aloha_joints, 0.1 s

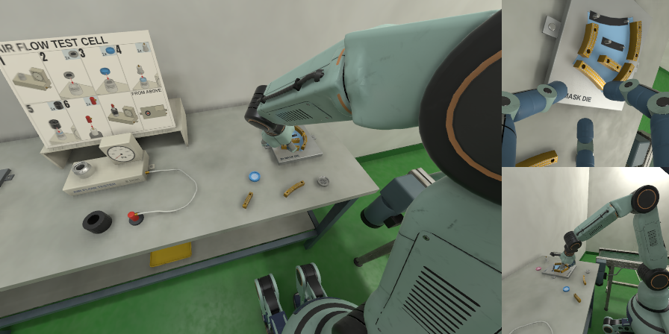R joints -12 4 114 -50 43 142, 481 -25 921, 38 -41 -83, -17 -91 38, 41, tips 0 -29 146, 25 14 146, -25 14 146. Torso joints 122. Base. Head -14 52. Camera 62 192 1364, 60 -15 -79, -24 -97 0
[-0.207, 0.062, 1.990, -0.867, 0.744, 2.478, 0.29, 0.000, -0.029, 0.146, 0.025, 0.014, 0.146, -0.025, 0.014, 0.146, 0.122, 0.000, 0.000, 0.000, -0.244, 0.908]

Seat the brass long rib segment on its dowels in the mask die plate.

[-0.315, -0.017, 2.090, -0.830, 0.762, 2.732, 0.29, 0.000, -0.029, 0.146, 0.025, 0.014, 0.146, -0.026, 0.014, 0.146, 0.122, 0.000, 0.000, 0.000, -0.246, 0.906]
